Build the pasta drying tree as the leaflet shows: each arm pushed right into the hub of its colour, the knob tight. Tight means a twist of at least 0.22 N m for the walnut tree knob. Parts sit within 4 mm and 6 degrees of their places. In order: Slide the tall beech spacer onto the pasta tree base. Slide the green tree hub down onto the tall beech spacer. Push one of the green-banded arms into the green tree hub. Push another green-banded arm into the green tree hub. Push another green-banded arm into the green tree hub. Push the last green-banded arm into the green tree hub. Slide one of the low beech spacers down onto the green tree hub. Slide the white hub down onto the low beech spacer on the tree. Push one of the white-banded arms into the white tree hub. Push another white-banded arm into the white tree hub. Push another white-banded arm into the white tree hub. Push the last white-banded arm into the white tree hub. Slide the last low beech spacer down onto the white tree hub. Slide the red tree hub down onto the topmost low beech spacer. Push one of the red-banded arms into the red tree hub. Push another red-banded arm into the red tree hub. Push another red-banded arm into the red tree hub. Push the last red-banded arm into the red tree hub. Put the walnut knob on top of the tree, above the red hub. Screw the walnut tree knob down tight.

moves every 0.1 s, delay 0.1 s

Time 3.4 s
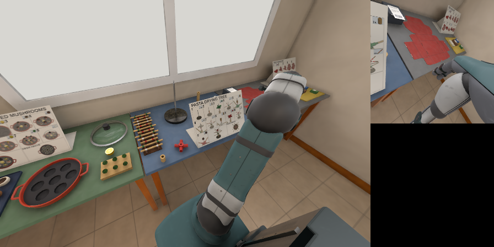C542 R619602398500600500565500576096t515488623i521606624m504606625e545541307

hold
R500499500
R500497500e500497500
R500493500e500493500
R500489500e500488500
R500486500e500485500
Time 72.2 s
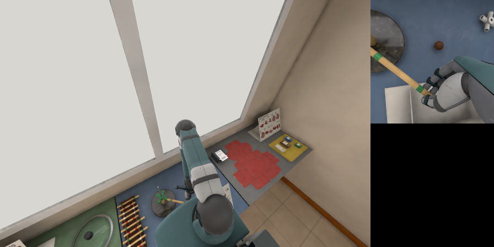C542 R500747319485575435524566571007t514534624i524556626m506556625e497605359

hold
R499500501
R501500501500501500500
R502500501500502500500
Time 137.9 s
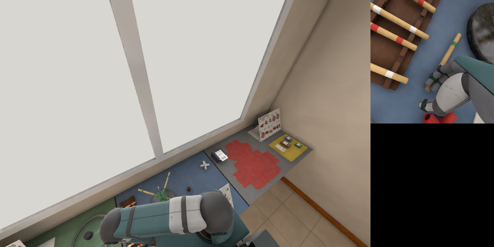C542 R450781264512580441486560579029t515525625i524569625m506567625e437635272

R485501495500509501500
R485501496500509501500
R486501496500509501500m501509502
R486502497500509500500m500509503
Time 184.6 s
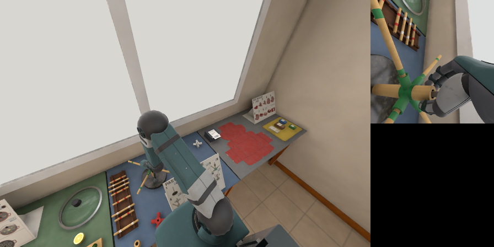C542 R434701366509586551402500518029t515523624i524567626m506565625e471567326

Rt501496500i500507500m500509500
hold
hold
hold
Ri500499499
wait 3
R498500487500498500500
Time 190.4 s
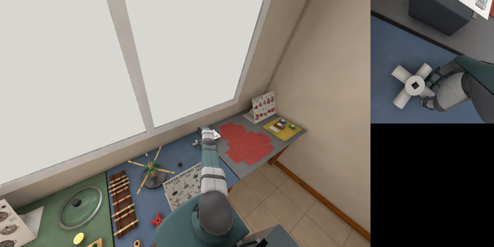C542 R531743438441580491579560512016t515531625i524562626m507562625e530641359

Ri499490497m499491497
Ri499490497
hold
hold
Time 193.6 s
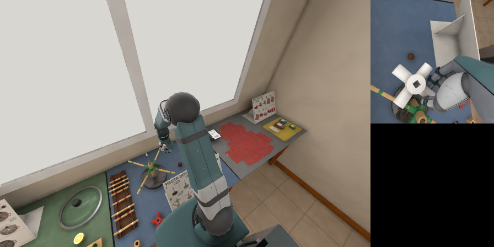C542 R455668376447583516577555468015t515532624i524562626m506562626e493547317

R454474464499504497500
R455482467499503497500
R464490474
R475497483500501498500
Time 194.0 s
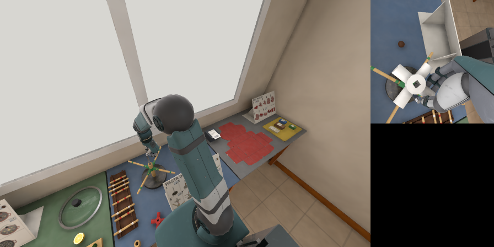C542 R437659362451585518577552464015t515532624i524562626m506562626e488545309

R488500492
R496500498
Rt503516495i498489497m500491496
hold
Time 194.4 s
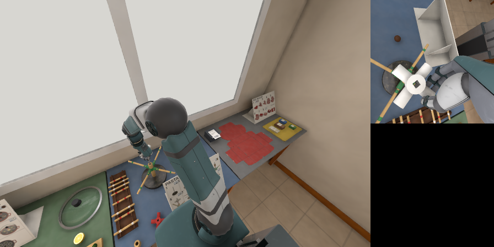C542 R432659358452586518578551463015t515532624i524562626m506562626e486546308

R500501501
R500505501
R500509500
R500511500
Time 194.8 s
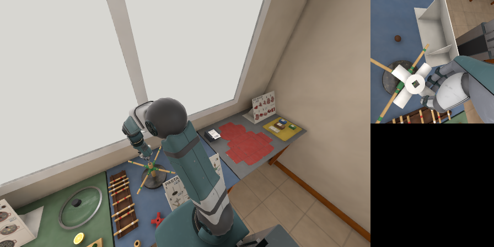C542 R432660359452586518578551463015t515532625i524562626m507561625e485546309

R500511500
R500510500
R500509500
R500505500500500500500
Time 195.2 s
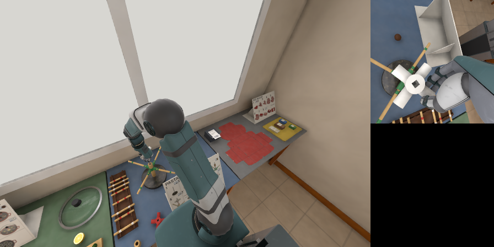C542 R432665359452586518578551463015t515532625i524562626m507561625e483548311

hold
hold
Rt501512496i498492497m500494497
Rt500504499i499497499m500498499
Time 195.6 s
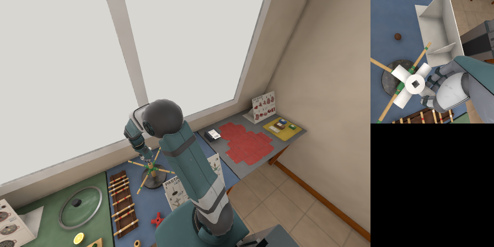C542 R432665359452586518578551463015t515532625i524562626m507561625e483548311

Rt500499500i500501500m500501500
Rt500497500i500503500m500504500
Rt500497500i500504500m500504500
hold
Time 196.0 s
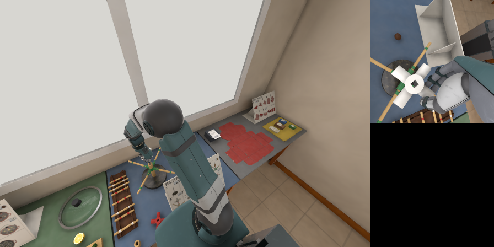C542 R432665359452586518578551463019t515529625i524564626m507563625e483548311

Ri500503500m500501500
Ri500501500
R501501500500498500500
R501506500499492501500
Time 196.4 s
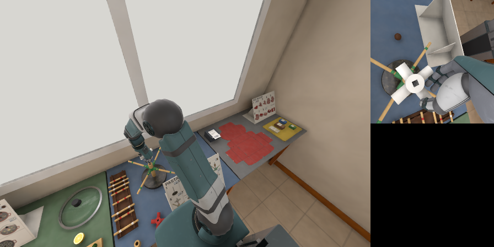C542 R432665359452586518578551463024t515528625i524567626m507566625e483548311

R502510501499484502500
R504509502499479503500
R507504502500476504500
R508500501500475504500
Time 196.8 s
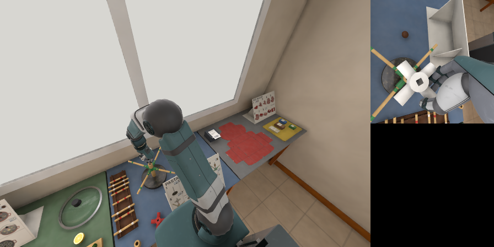C542 R433669359447585505583553481024t515527625i524567626m507566625e484549312

R508499501500474504500
R507500502500474504500
R507501503501475503500
R507500504501474503500
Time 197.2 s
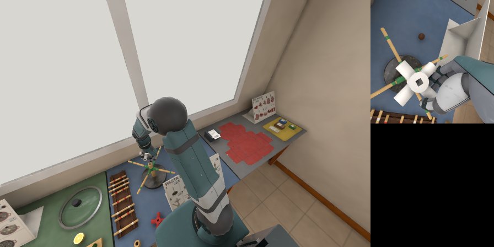C542 R436668358445582485581557513024t515527625i524567626m507566625e487547313

R507500504501474503500
R506500505501474503500i500499499
R505500505502475502500t500501499
R504500506502477502500t500501500
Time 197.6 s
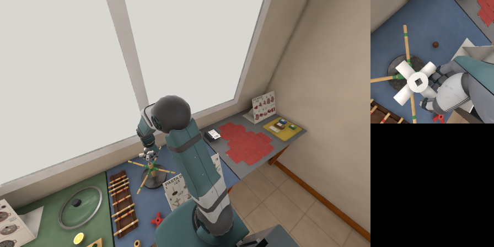C542 R439669360451580466568560542023t515527625i524566625m507566625e489547314

R503500505502480502500
R502500503501488501500
Ri500499500
hold
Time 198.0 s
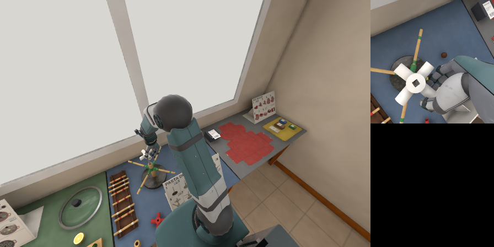C542 R441669361458580457556560557023t515528625i524566625m507566625e489547315

R500500500500500500500
hold
hold
R500505499
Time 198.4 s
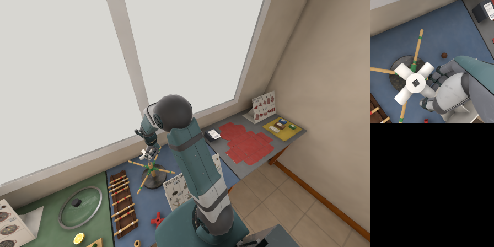C542 R441669361458580457556560557022t515528625i524566625m507566625e489547315

R500511499
R499521499
R499530500
R500536500
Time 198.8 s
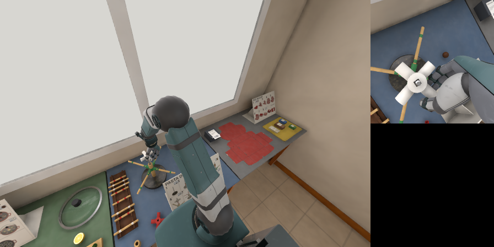C542 R440675361458580457556560557022t515528625i524566625m507566625e487549317

R500538500
R501534500500501500500
R500528500
R500521500
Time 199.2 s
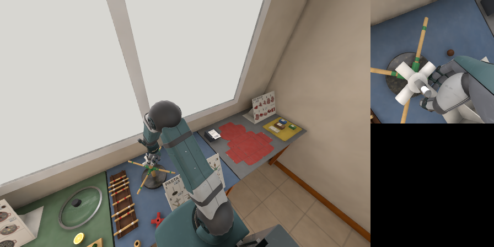C542 R440691361458580457556560557022t515528625i524566625m507566625e481559325

R500516500
R500508500
R501503500
hold
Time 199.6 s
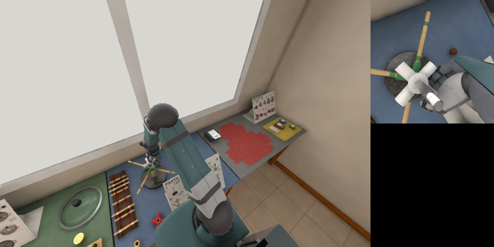C542 R440695361458580457556560557022t515528625i524565625m507566625e479561327

hold
R507499493t500497500i500503500m500503500
R513498485t500502499i500501500m499500500
R516494476501499501500t500507499i500498500m499497500
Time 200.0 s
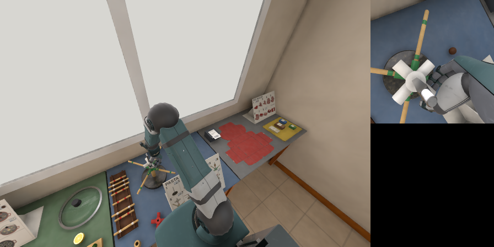C542 R443695358458580457556560557025t515527625i524567625m507567625e481560326

R511491469503496502500t500503500
R496490462505490504500t500504499m500498499
R479492457507483506500t500498500m500499500
R462500461508477507500
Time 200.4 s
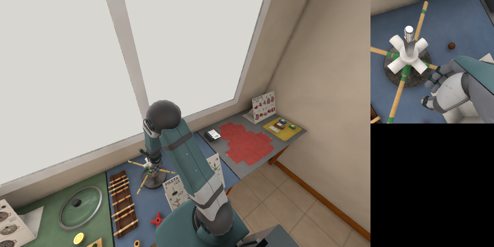C542 R442691343459580457544559568016t515532624i524564625m506564625e481553317

R450510469508475507500
R442520480508475507500
R440525487507477506500
R440528490507478505500
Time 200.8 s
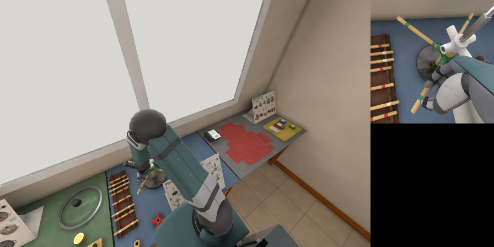C542 R424697334466582453516554583018t515530624i524564625m506563625e472557313

R440529492507479505500
R441530494507481505500
R441531495507482505500
R442531494507482505500
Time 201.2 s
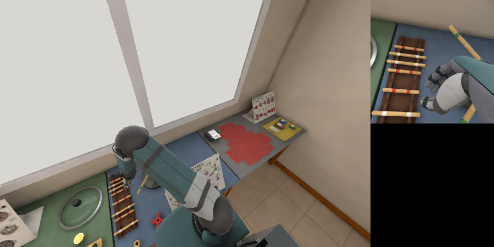C542 R400708332475584452488546588018t515530624i524564625m506563625e457571312

R442531493508482506500
R443530492508483506500
R444530492508483506500
R446530492508485506500
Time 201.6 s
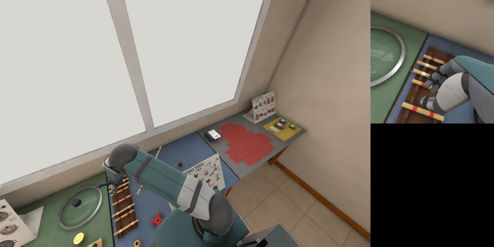C542 R374722328482588456459534585018t515530624i524564625m506563625e444595309

R451528492507486506500
R462522495506490505500
R475515497504494503500
R488508500502497502500
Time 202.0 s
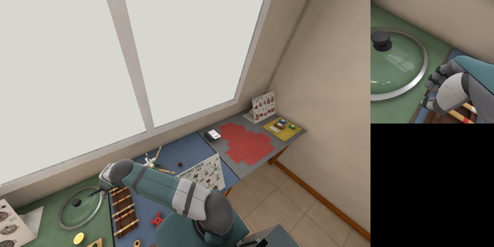C542 R358732326484590461445525580018t515530624i524564625m506563625e440612306

R495503501
R499500501
hold
R500501501
R500508501
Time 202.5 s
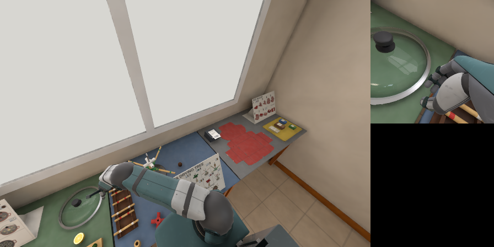C542 R356733326483591461444524579018t515530624i524564625m506563625e440614306

R500516501
R502519502500501500500
R504516503
R509509505500502501500
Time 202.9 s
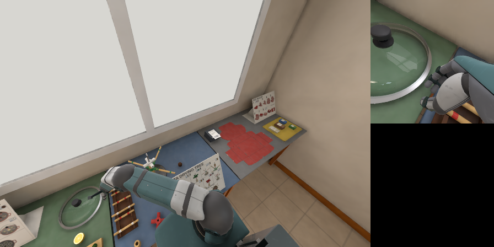C542 R357739327483591461444524580018t515530624i524564625m506563625e440620306

R513503507
R514500508500502500500
R512500507
R507499504500501500500
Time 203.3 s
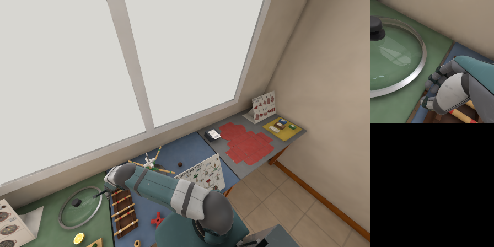C542 R361740329482590462446524581018t515530624i524564625m506563625e441618308

R503498501
R501492497
R501486492
R507487480499500500500
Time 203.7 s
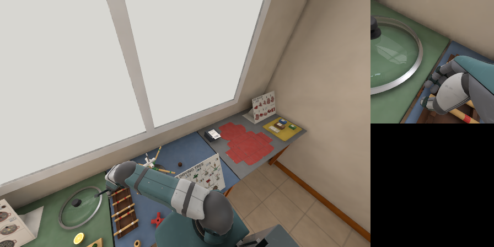C542 R363738329481590462447524581018t515530624i524564625m506563625e441614308

R515493467498500500500
R521498458497500501500
R522498454497499501500
R523498452496499501500
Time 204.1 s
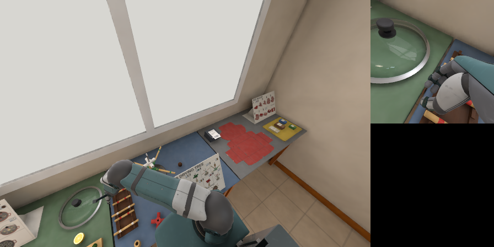C542 R368735318480589459446525580018t515530624i524564625m506563625e440607304

R523498451496499500500
R523499451496498500500
R522499451496498500500
R522499450496497500500
